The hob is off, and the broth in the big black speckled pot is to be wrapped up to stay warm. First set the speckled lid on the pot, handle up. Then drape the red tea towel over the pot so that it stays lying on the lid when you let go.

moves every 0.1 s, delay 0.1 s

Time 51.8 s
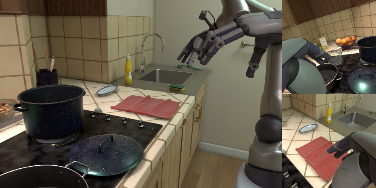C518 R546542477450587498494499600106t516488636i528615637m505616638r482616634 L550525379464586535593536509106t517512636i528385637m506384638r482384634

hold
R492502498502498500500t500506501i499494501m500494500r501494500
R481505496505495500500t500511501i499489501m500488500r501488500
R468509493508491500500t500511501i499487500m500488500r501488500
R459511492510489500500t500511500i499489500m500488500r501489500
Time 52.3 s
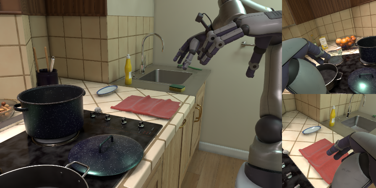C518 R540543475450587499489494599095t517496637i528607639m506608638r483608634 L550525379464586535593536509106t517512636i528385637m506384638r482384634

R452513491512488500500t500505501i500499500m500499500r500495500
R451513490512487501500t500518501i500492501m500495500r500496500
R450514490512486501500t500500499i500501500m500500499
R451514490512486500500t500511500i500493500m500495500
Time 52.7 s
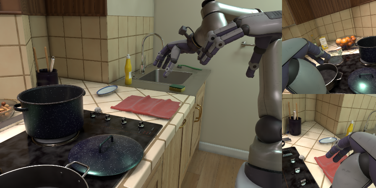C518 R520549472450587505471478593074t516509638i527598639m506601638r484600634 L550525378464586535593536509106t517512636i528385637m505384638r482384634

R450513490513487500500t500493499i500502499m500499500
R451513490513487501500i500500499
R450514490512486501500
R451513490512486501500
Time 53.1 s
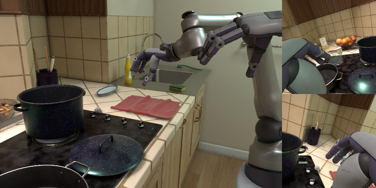C518 R499555467449585511453462580077t516506637i527598638m505599638r484599634 L550525378464586535593536509106t517512636i528385637m505384638r482384634

R451513490512487501500
R450514490512487501500
R451514492512487501500
R452514493513486501500
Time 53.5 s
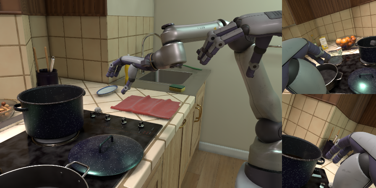C518 R477561463447583515439450561078t516504637i527598638m506599638r484599634 L550525379464586535593536509106t517512636i528385637m506384638r482384634

R452515496513486501500
R453517499512487501500
R455518503511487501500
R458518506511488501500
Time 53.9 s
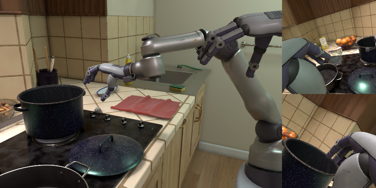C518 R457568462443580519429441537078t516504637i527598638m505599638r484599634 L550525378464586535593536509106t517512636i528385637m506384638r482384634

R464516508510489501500
R471513508508491501500
R482508507505495501500
R492503502502498501500
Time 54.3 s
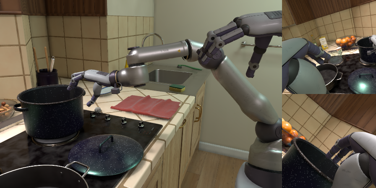C518 R443575465440577521425437518078t516504637i527598638m506599638r484599634 L550525379464586535593536509106t517512636i528385637m505384638r482384634

hold
R500499500
hold
R499505501
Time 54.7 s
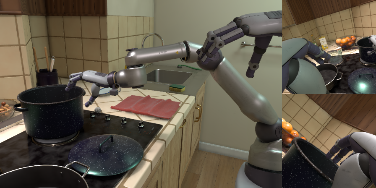C518 R442575465439577521425436517078t516504637i527598638m505599638r484599634 L550525379464586535593536509106t517512636i528385637m506384638r482384634

R497515501
R495524502
R495528502
R499524501
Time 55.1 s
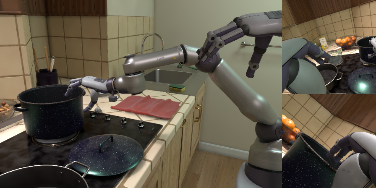C518 R440582466439577521425436517078t516504637i527598638m506599638r484599634 L550525379464586535593536509106t517512636i528385637m506384638r482384634

R504519498
R509510497
R513504496
R514501495
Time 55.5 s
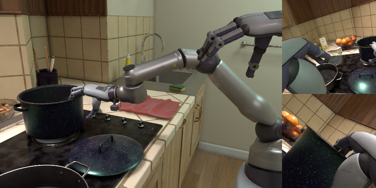C518 R442589466439577521425436517080t516504637i527601637m505599638r484599634 L550525379464586535593536509106t517512636i528385637m506384638r482384634

R515500493i500496501
R514500494
R513501495i499495501
R508501497
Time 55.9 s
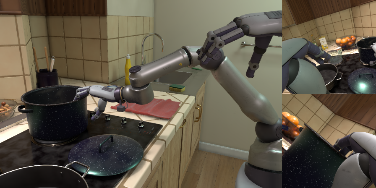C518 R448589464439577521425436518080t516504637i527601638m506599638r484599634 L550525379464586535593536509106t517512636i528385637m506384638r482384634

R504501498i499494501
hold
R501501499500499500500i499494501
hold
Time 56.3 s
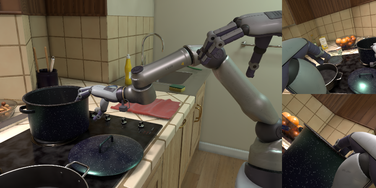C518 R450589463439577521425436518080t516504637i527601638m506599638r484599634 L550525379464586535593536509106t517512636i528385637m506384638r482384634

Ri500496501m500499500
R502502499t500505500i500499500m500494500r501494500
R504502499t500511500i500501500m500488500r501489500
R505502498t500511500i500501500m500488500r501488500
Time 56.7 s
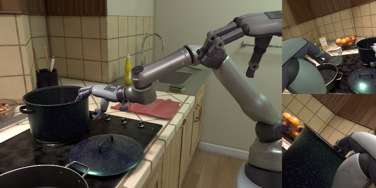C518 R450589463439577520425436518077t517506637i527602638m505596638r484597634 L550525379464586535593536509106t517512636i528385637m506384638r482384634

R504501498t500511500m500488500r500501500
R502496499t500510500m500488500
R499488500t500509500m500488500
R499477498t500509500i500499500m500502500
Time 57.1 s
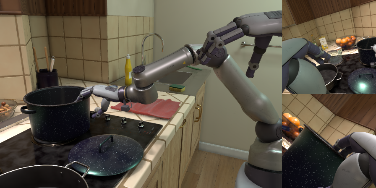C518 R451588463439577520425436517057t517519637i527603638m505582638r484595634 L550525379464586535593536509106t517512636i528385637m505384638r482384634

R501468493501501501500t500509500i500501500
R511475482501501503500t500502499i500496500m500497499r500499500
R523491470501501504500t501511497i499489501m500489498r500498500
R531502464502502505500t499500500i500498500m500497500
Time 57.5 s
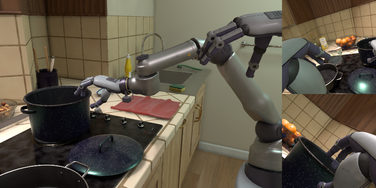C518 R454578457438575522427434517047t517527637i527601638m506580638r484595634 L550525379464586535593536509106t517512636i528385637m505384638r482384634

R533506462502502505500t500500501i500496499m500497500r501493500
R534507462502502505500t499497501i499494499m500498501r501488500
R534508462502502504500t500501500i499490499m500496500r501488500
R533509461501502504500t500501500i499488500r501488500
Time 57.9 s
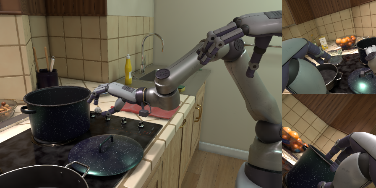C518 R468580441433569526432428517039t516529637i526593638m506574638r485586634 L550525379464586535593536509106t517512636i528385637m505384638r482384634

R532511461501502504500i499488500
R529518464502502504500i499488500r501494500
R523526471502503505500i499489500r500496500
R513530480502502505500t501512497i500496499m500496499r500497500
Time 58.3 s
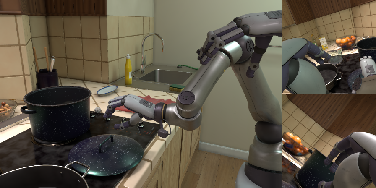C518 R481585426429564529438424517030t516529637i525579638m506573638r486576634 L550525379464586535593536509106t517512636i528385637m506384638r482384634

R504528490502502503500t500501500i500499500m500500501
R499519497501501502500t500501500i500499500m500499500
R499509499t501507498i499492499m500498499
Rt500497501i500497501m500501500
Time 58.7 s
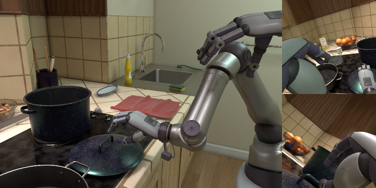C518 R483595422426560532442420517024t517533636i525575638m506572638r486574634 L550525378464586535593536509106t517512636i528385637m505384638r482384634

Rt500496501
Ri500503501
R496503503
R490508507
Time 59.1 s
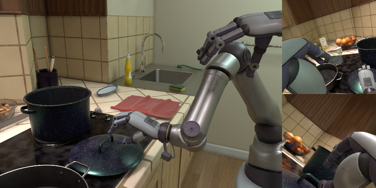C518 R483595423426560532442420517026t517531637i524573638m505573638r486574634 L550525378464586535593536509106t517512636i528385637m505384638r482384634

R484512510501500501500
R482515512
R482514511
R485511508
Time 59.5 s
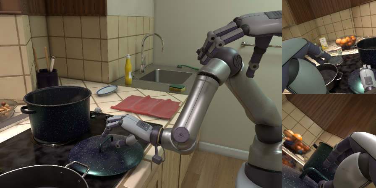C518 R476600427426559532443420516027t517530637i524573638m506573638r486574634 L550525379464586535593536509106t517512636i528385637m505384638r482384634

R491507505
R496504502
Rt500497500
Rt500495501
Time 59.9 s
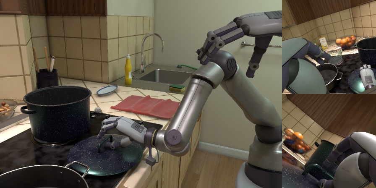C518 R473603429426559532443419516023t517533636i524573638m506573638r486574634 L550525378464586535593536509106t517512636i528385637m506384638r482384634

Rt500497501i500499500m500499500r500499500
Rt500501501i499494500m500495500r501494500
Rt500502501
Rt500503501i499494500m500495500r501494500
Rt500503500i499494500m500495500r501494500
Rt500504500i499494500m500495500r501494500
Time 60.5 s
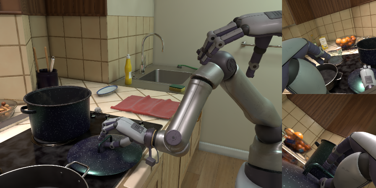C518 R473603429426559532443420516015t517536637i524567638m505568638r487568634 L550525379464586535593536509106t517512636i528385637m506384638r482384634

Rt500505500i499494500m500495500r501494500
Rt500505500i500499499m500495500r501494500
Rt500505500m500495500r501494500
Rt500505500m500495500
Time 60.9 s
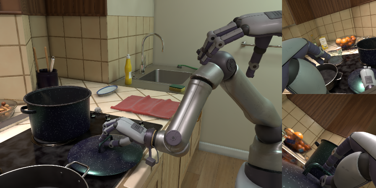C518 R473603429426559532443419516005t517541637i523563639m505562638r487561634 L550525379464586535593536509106t517512636i528385637m505384638r482384634

Rt500504498i500497499m500499499r500498499
Rt500509496i499493498m500498498r500496498
Rt501515494i499490497m500497497r500495498
R500495500t501516494m500496498r500497499
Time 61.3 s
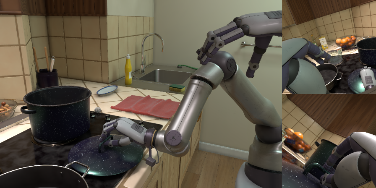C518 R473603429426559532443420516002t517542637i523562637m506560638r488559634 L550525379464586535593536509106t517512636i528385637m506384638r482384634

R501488500r500497499
R501477499m500498499
R501467499500499500500
R502457499500498500500
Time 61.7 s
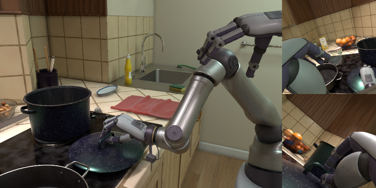C518 R473598429426559532443420516000t517544636i523560637m505558637r488557634 L550525379464586535593536509106t517512636i528385637m505384638r482384634

R503449500500498500500
R502444499500497500500
R502444499
R500443502500498501500
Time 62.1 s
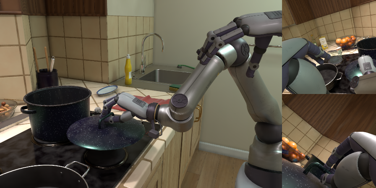C518 R474578428425559530442420514000t517544636i523560637m506558637r488557634 L550525379464586535593536509106t517512636i528385637m506384638r482384634

R496446505500497501500
R485458514500497500500
R472475525500497500500
R462491534500497500500
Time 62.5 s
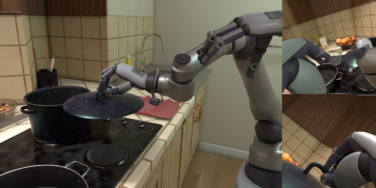C518 R471556430424559527442419512000t517544636i523560637m506558637r488557634 L550525378464586535593536509106t517512636i528385637m505384638r482384634

R459500536
R458504537500498501500
R459505536500497501500
R459504537500497500500
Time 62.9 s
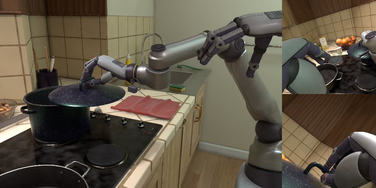C518 R454554445423559524442419510000t517544636i523560637m505558637r488557634 L550525378464586535593536509106t517512636i528385637m505384638r482384634

R458505537500498500500
R460507535500498500500
R463508532500498500500
R467509529500498501500t500513495i499492497m500499500r500498499
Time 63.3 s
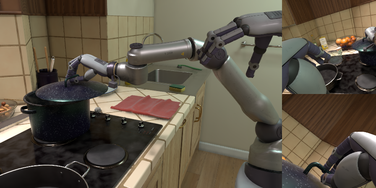C518 R436556460422559521441420508000t517544636i523560637m506558637r488557634 L550525378464586535593536509106t517512636i528385637m505384638r482384634

R471511525
R475511521500499500500
R481508516
R489503510500499500500
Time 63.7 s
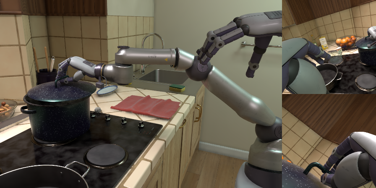C518 R423560471422559520441420507000t517544636i523560637m506558637r488557634 L550525379464586535593536509106t517512636i528385637m505384638r482384634

R495501504
hold
hold
R500500499
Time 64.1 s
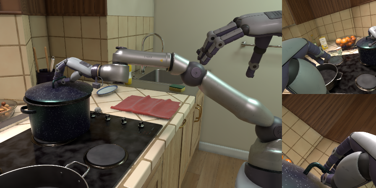C518 R420561474422559519441420506000t517544636i523560637m506558637r488557634 L550525378464586535593536509106t517512636i528385637m505384638r482384634

R498503498
R496506498
R495507498
R496507498
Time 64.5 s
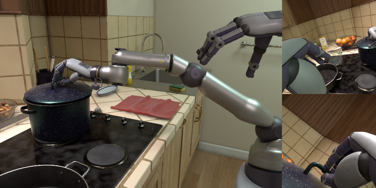C518 R419562473421559519441419506000t517544636i523560637m505558637r488557634 L550525379464586535593536509106t517512636i528385637m506384638r482384634

R497507499
R497505500
hold
Rt501511496i499492497m500498499r500498499
